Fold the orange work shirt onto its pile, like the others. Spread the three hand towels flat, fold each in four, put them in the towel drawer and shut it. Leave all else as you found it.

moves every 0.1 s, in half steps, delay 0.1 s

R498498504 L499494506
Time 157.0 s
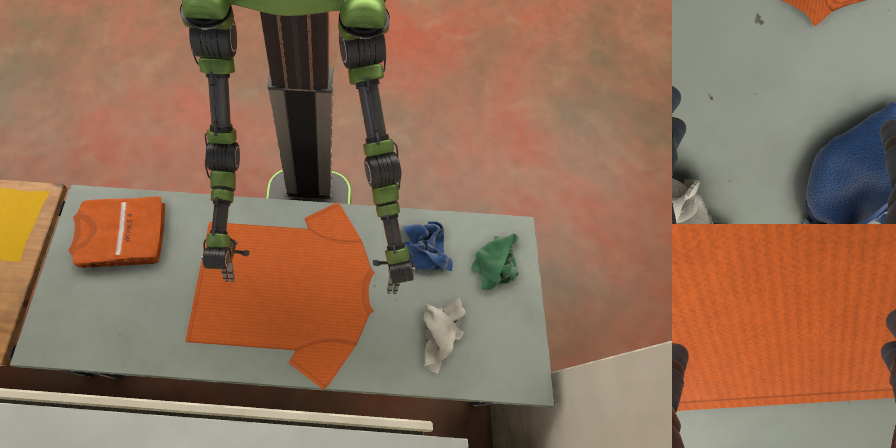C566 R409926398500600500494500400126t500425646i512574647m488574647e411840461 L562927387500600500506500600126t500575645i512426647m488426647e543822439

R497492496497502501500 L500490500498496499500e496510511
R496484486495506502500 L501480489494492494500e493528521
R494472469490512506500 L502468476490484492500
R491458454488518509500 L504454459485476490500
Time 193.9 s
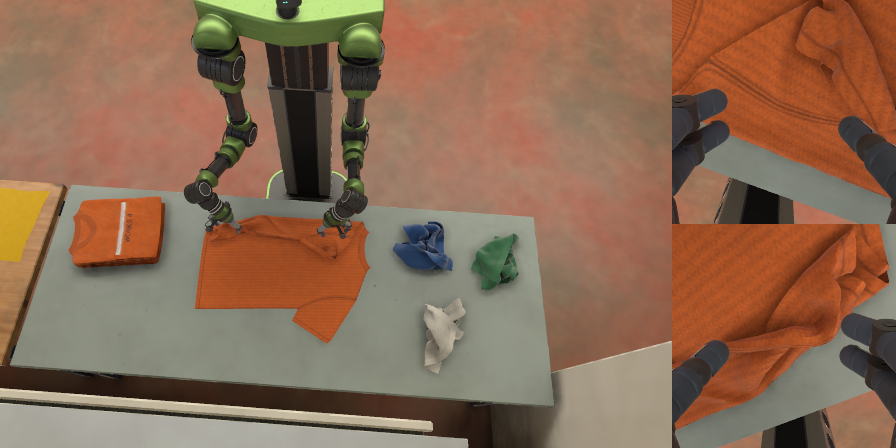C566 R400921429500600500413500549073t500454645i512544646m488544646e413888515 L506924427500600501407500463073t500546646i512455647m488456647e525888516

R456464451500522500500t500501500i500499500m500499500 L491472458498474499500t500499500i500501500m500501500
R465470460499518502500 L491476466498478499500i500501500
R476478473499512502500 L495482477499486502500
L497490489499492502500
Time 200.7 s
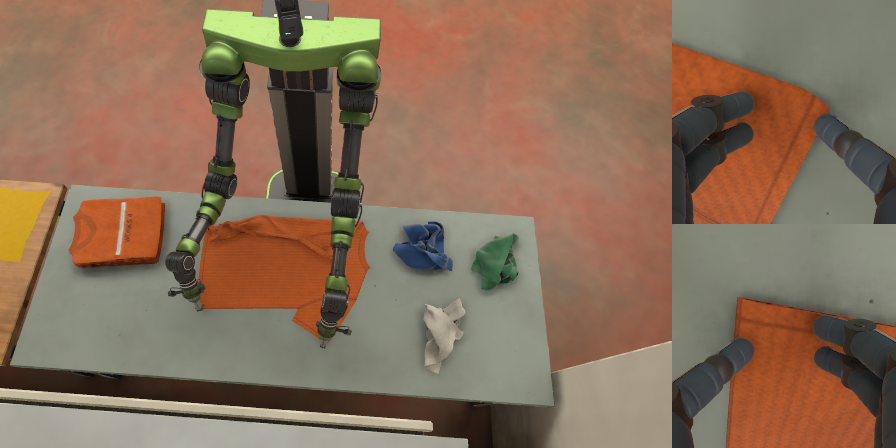C566 R378946366500600500471500596040t500471645i512528647m488528647e398896465 L501947332501600501469501405040t500529646i512472647m488472647e516871433

hold
hold
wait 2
R502502501 L502502505
R502504501
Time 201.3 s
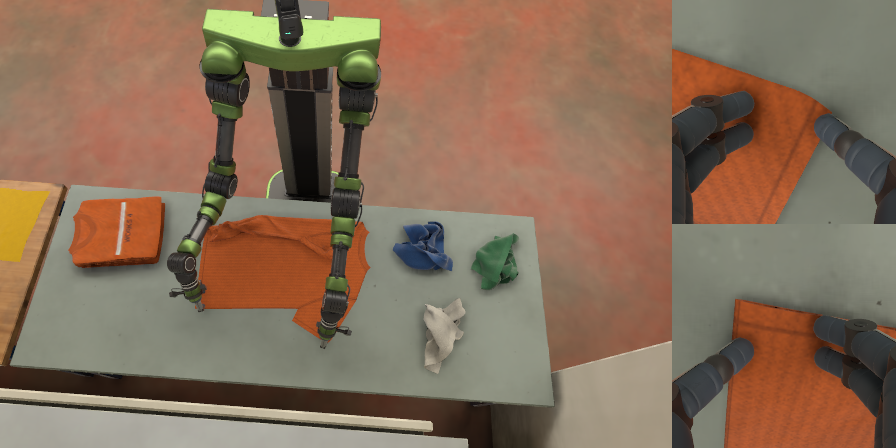C566 R378947366500600500471500596040t500471645i512528646m488528647e398896465 L501947332501600500469500405040t500529645i512472647m488472647e516871433

L502504505
R501504503
Rt500503499i500497499m500497499 Lt500497499i500503499m500503499
R500506504t500512497i500491498m500491498 L502504508t500488497i500509498m500509498
R500506509t500521493i500484496m500484496 L503504511t500480494i500516496m500516496
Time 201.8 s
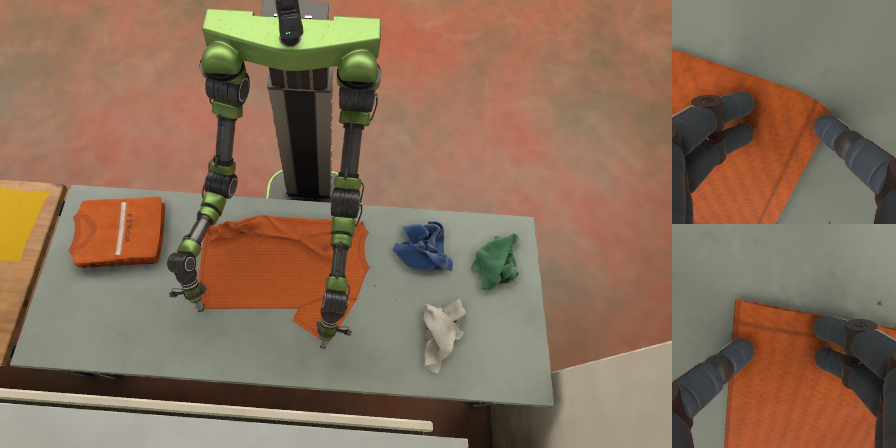C566 R378947366500600500471500596038t500472645i512527646m488527646e398896465 L501947332501600500469500405038t500528645i512473646m488473646e516870433

R500504509t500524490i500481494m500480494 L505504512t500475490i500520494m500520494
R500502509t500520492i500483495m500482495 L503502511t500480492i500518495m500518495
R498500508t500512496i500488497 L503500511t500488496
R498500508t500507499i500491498m500492498 L503500511t500494500i500508499m500508499
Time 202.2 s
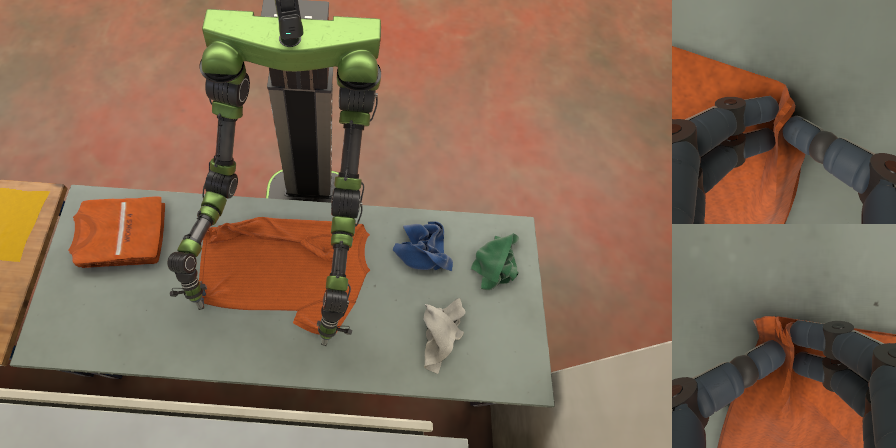C566 R378948367500600500471500596000t500494637i512510641m488509642e398897467 L502948334501600501469501405000t500505637i512491642m488490642e516874435

R497502510t500505500i500493499m500493499 L503502511t500497501i500505500m500506500
R499504511t500508498i500490498m500491498 L503506511t500495500i500506499m500507499
R499504511 L502506513t500496500
R499506511t500512495i500488496m500488496 L504508514t500488495i500511496m500511496
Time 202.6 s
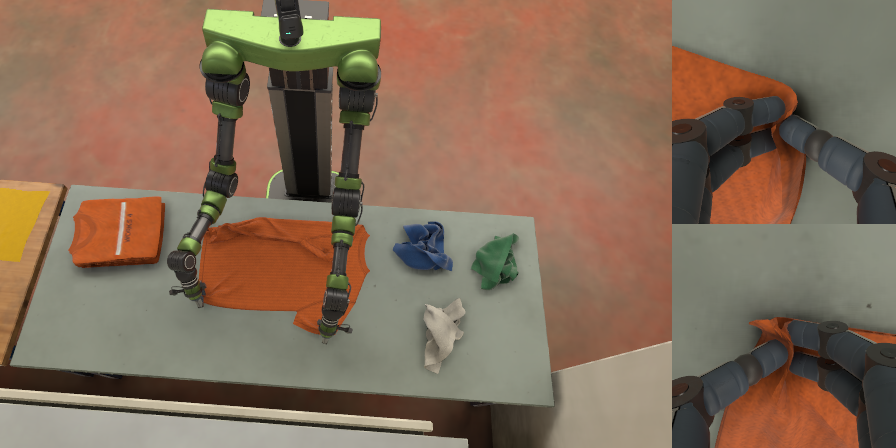C566 R377948368500600500472500596000t500494640i512509643m488509643e398898468 L502948335500600500469500405000t500506640i512492643m488492644e516875436

R498506512t500514494i500487495m500487495 L505508516t500486494i500512495m500513495
R499508511 Lt500486493i500513495
R500508509i500487494m500486494 L503508511t500485492m500514494
Rt500515493i500486494 L502508508i500513494
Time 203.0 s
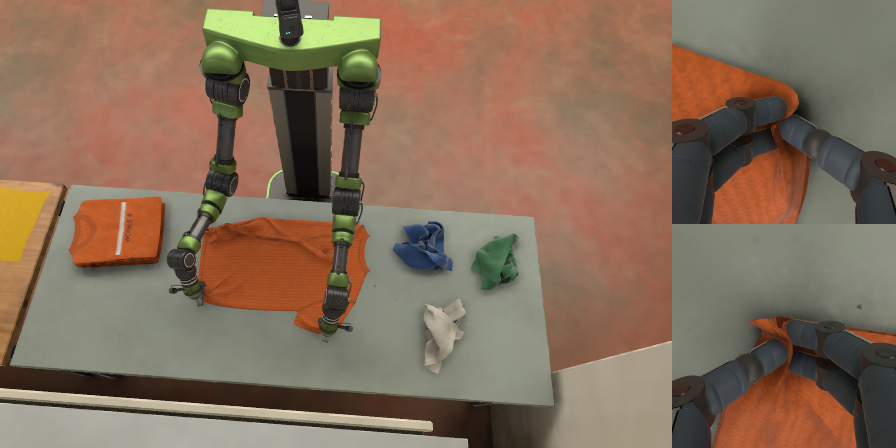C566 R377948369500600500472500596000t500494640i512509644m488509644e398898469 L502948336500600500469500405000t500506641i512493644m488492644e517878438

Li500513494
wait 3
R502504505 L502496513
R501500507500500500500 L501482519502502501500
R500494512497500501500 L501460528m500515494
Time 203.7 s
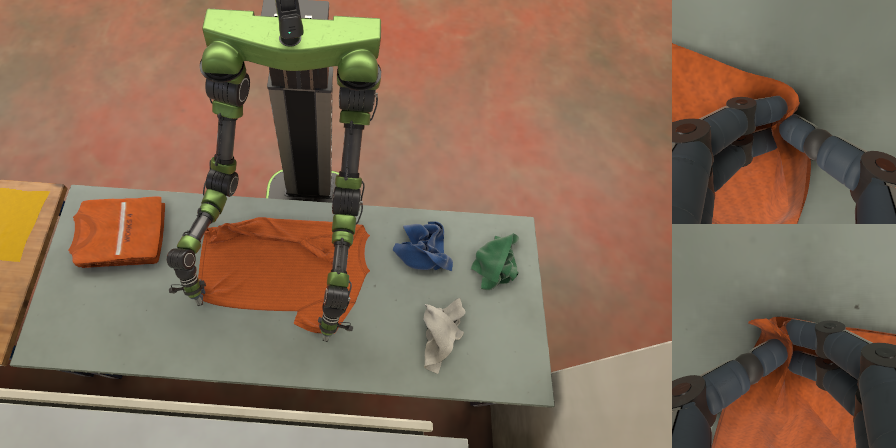C566 R377948369500600500472500596000t500494641i512509644m488509644e398899469 L503948337500600500468500405000t500506641i512493644m488492644e517880440

R501486514496500500500m500485493 L501440535499504502500
R503480515495500502500t500515492 L502430542500504500500
R503478515495500502500i500485493 L502430547500506500500t500484492m500515493
R501478514493500501500 L500436550i500514494
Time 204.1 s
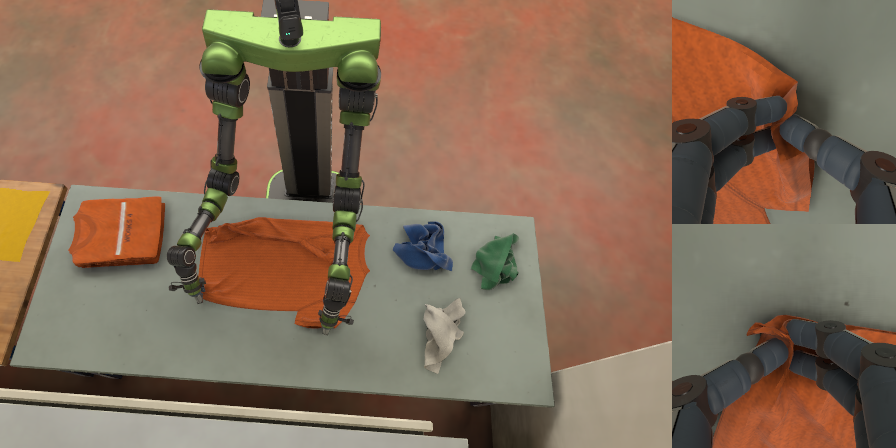C566 R377946371500600497472503596000t500494641i512509644m488509645e399901472 L503938343500600500466500406000t500506641i512493644m488492645e518888447

R500480516 L501440553500504500500
R500480516494500499500 L501444557502504501500
R500480516 L501448560502504501500
R501484519495500502500 L501452564502504501500t500483491
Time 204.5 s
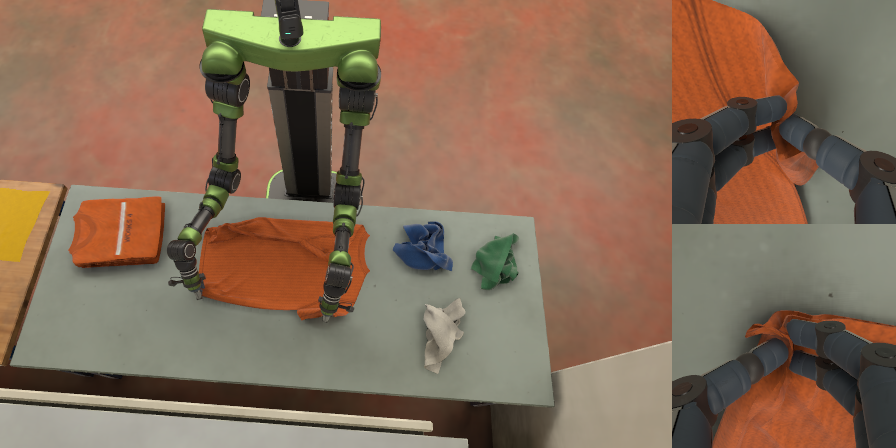C566 R377942374500600493472506596000t500494641i512509644m488509645e399903476 L503927352500600500464500407000t500506641i512493644m488492645e518893453

R500484521495500502500 L502456567500504500500
R500486521493500501500 L501460569500504500500
R502486522494500499500 L500464571501504498500i500515493m500516493
R502488522494500499500 L501468573503504499500
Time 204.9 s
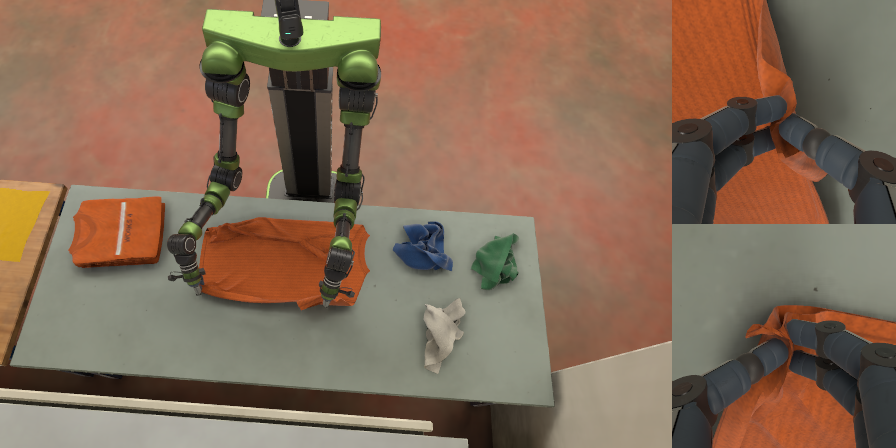C566 R377940377499599490472509595000t500494641i512509644m488509645e400905480 L503919364500600499462499408000t500505642i512493645m488492645e519899461

R502488522495500502500 L502474576502504501500m500516492
R502492522495500502500 L501480578502504501500
R502492522495500502500 L500484580502504501500m500516492
R501494523494500499500 L500490580502504501500
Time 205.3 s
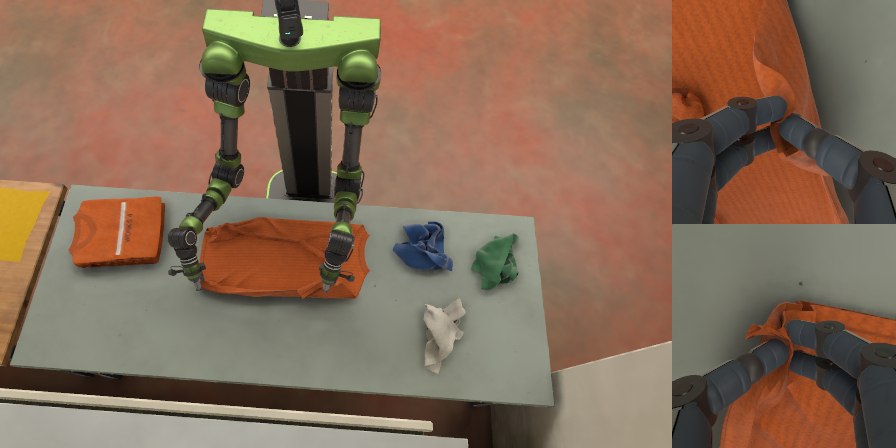C566 R377938380499599486472513595000t500494641i512509644m488509645e402907484 L503915377500600500459500409000t500506642i512493645m488492645e519904469

R499496522494500499500 L502496581500504500500
R501498523493500501500 L503502579501504498500
R501500523 L503508579501504498500
R502500522493500501500 L501514578502504501500
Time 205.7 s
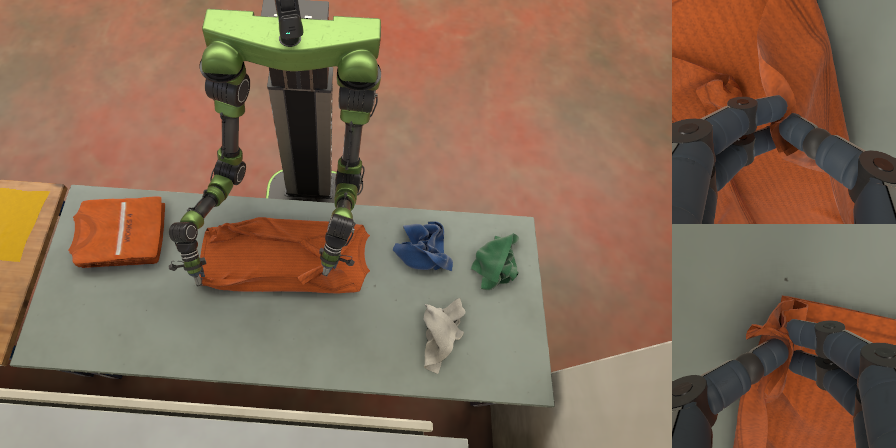C566 R377937384499598482472517594000t500494641i512509644m488509645e403909489 L503915392500600500457500410000t500506642i512493645m488492645e520908480

R502504522 L501520578502504501500
R502504522493500501500 L500528575502504501500
R502506522493500501500 L502532572500506500500
R500508521493500501500 L501538569
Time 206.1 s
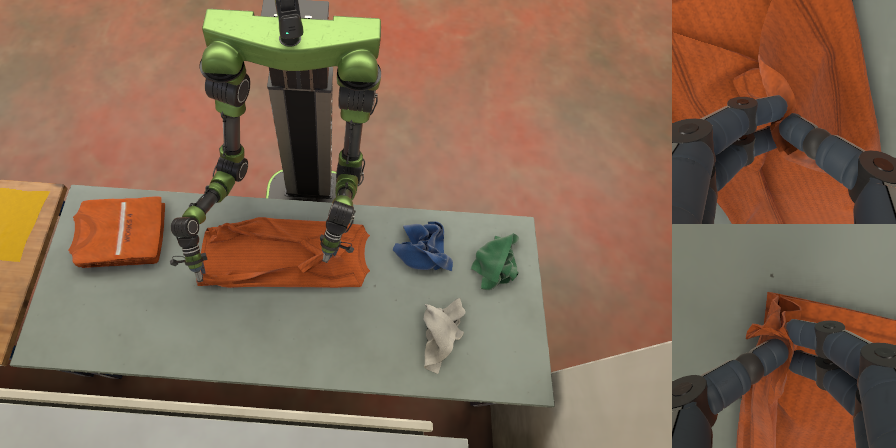C566 R377938388499598479471520594000t500494641i512509644m488509645e404910494 L503919405500600500455500411000t500506642i512493645m488492645e522912493

R500510521493500501500 L501544564500504500500
R499512518493500501500 L500550562502504501500
R500514516493500501500 L501554557502504501500
R501516514493500501500 L501560553500506500500
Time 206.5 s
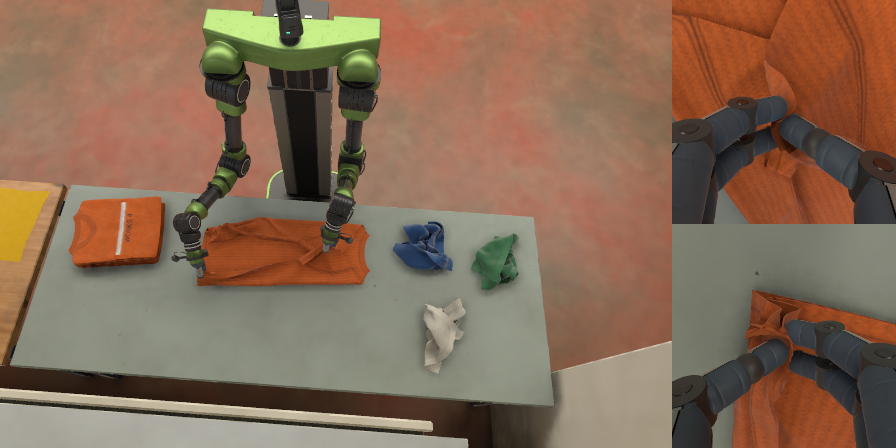C566 R377940391498597474471524593000t500494641i512509644m488509645e406912499 L503927416500600500452500412000t500506642i512493645m488492645e524914507

R501516514 L500562546
R500514512496500500500 L500554537500504500500
R501510507496500500500 L502542526
R502508505 L501524514500502500500
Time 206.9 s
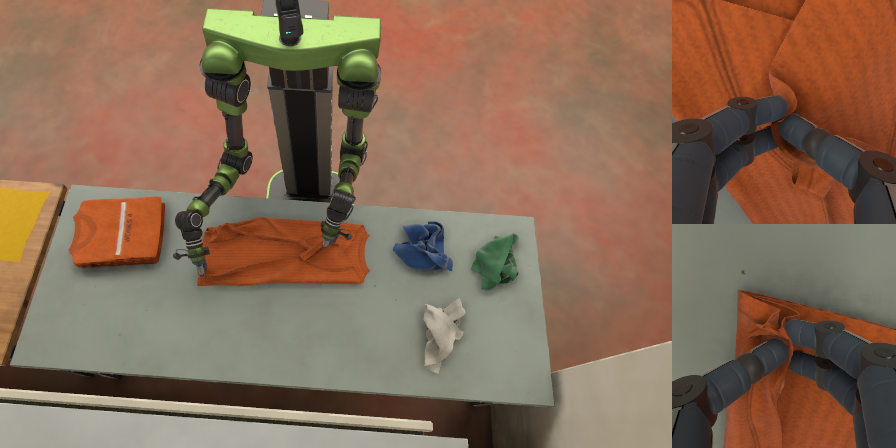C566 R377943393498596471471527592000t500494641i512509644m488509645e407913503 L503937424500600500450500414000t500506642i512493645m488492645e525914518

hold
hold
hold
hold
hold
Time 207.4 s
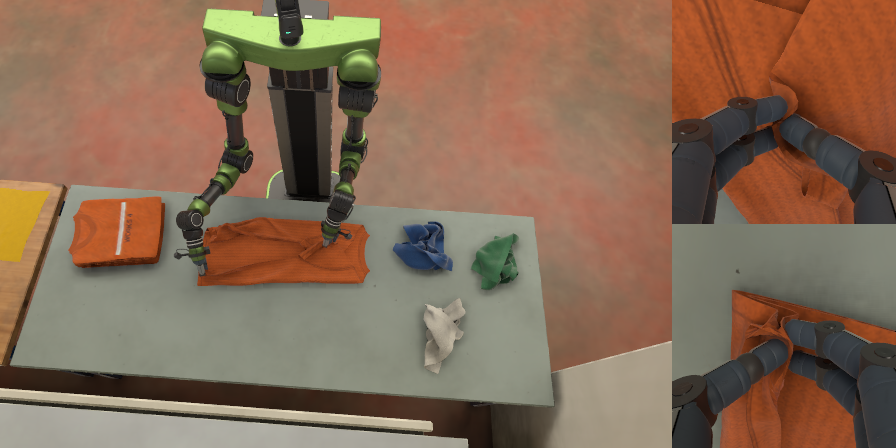C566 R377944393498595470471528592000t500494641i512509644m488509645e407913503 L503939425500600500449500414000t500506642i512493645m488492645e526914520

hold
L502500501
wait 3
R501500514 L503502504
R502502526 L503502506
R502504526t500507497i500493497m500492497 Lt500491495i500507496m500508495
Rt500492502i500506500m500506500 L502500505t500508501i500493500m500494500
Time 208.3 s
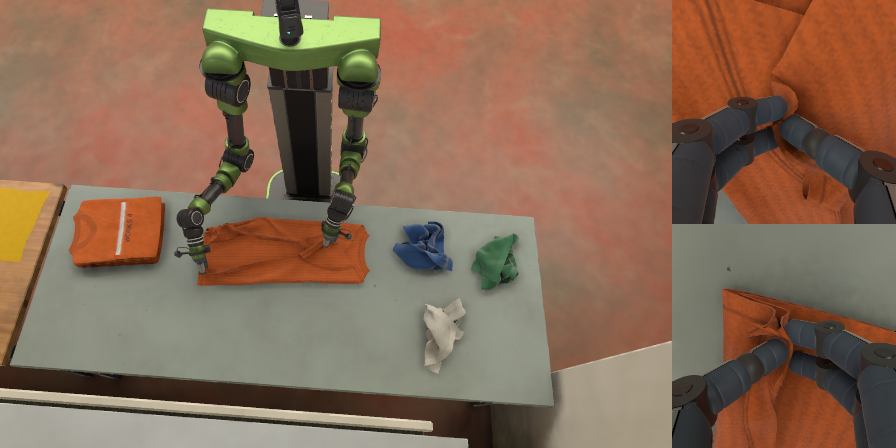C566 R377944396498595470471528592000t500494641i512509644m488509645e408913506 L503940425500600501449500414000t500506642i512493645m488492645e526914520

Rt500481504i500516502m500516502 Lt500519504i500482502m500483502
Rt500478505i500517502m500518502 Lt500522504i500480502m500482502
Rt500484503m500514502
Rt500493501i500506501m500506501 Lt500507501i500493501m500493500
